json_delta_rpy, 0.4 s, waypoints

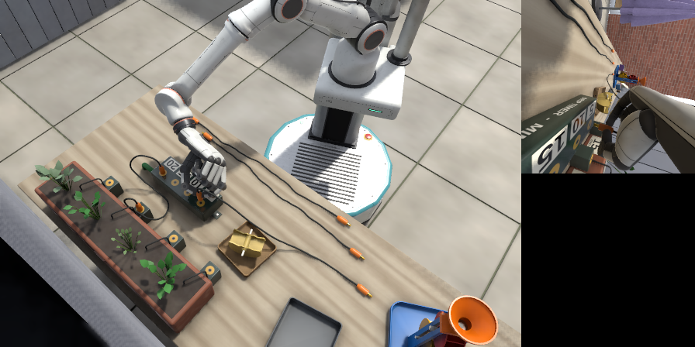R 693 -348 94, 86 1 -51, 0 100 3, 0, tips 26 51 154, 26 80 157, 9 64 88, -14 62 79, -32 60 71. Base. Camera 1199 -40 1086, -53 -13 -83, -26 96 1

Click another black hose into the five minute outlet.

{"arm": {"position": {"x": -0.3, "y": 0.4, "z": -0.5}, "thumb": {"thumb_x": 2.4, "thumb_y": 12.3, "thumb_z": -5.3}, "index": {"index_x": 2.1, "index_y": -11.5, "index_z": -5.7}, "middle": {"middle_x": 0.0, "middle_y": -0.1, "middle_z": 0.3}, "ring": {"ring_x": -0.3, "ring_y": 0.0, "ring_z": 0.0}, "little": {"little_x": 0.5, "little_y": -0.1, "little_z": -0.5}}, "base": {"forward": 0.1, "left": 0.1, "turn_left": 0.0}}
